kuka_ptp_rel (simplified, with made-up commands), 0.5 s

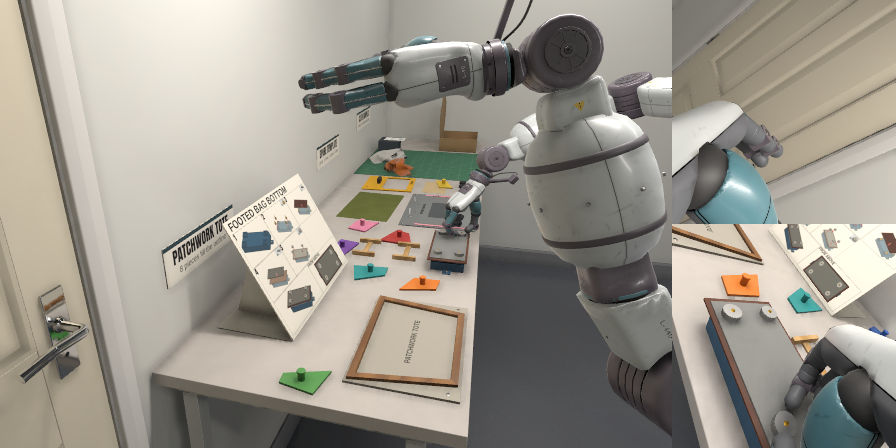R joints 105 72 -107 94 104 -32 -30, 691 -440 49, 0 -1 -100, 76 65 0, 15, tips 24 34 133, 26 82 136, 9 55 92. L joints 69 24 2 114 11 -81 107, 839 366 588, 89 -45 -9, -43 -88 19, 119, tips 21 14 152, 30 -130 154, 6 -130 154. Torso joints 484. Base. Camera 672 1017 636, 26 -89 -36, -96 -28 -1

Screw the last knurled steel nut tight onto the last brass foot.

R: PTP_REL {A1 -8.69, A2 -6.13, A3 12.90, A4 -12.51, A5 17.10, A6 -23.88, A7 -43.79}
R: GRIP(14.8)
L: PTP_REL {A1 -0.17, A2 -0.01, A3 0.02, A4 -0.07, A5 -0.01, A6 0.13, A7 -0.01}
